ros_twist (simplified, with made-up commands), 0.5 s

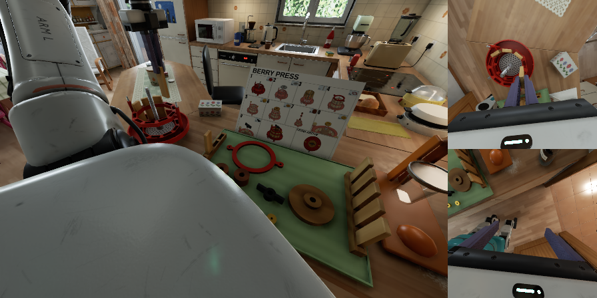R 330 -280 347, 0 0 -100, 0 -100 0, 128. L 239 725 286, 0 -1 -100, 93 38 -1, 11. Base. Head 58 44. Camera 114 70 471, 38 61 -69, 85 -53 0

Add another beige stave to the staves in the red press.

right_twist: {linear: {x: 0.000, y: 0.000, z: 0.000}, angular: {x: 0.00, y: 0.00, z: 0.00}}
right_gripper: {position: 0.128}
left_twist: {linear: {x: 0.008, y: 0.024, z: 0.005}, angular: {x: 0.00, y: 0.00, z: 0.12}}
left_gripper: {position: 0.000}
cmd_vel: {linear: {x: 0.000, y: 0.000}, angular: {z: 0.000}}
head: {pan: 0.00, tilt: 0.00}
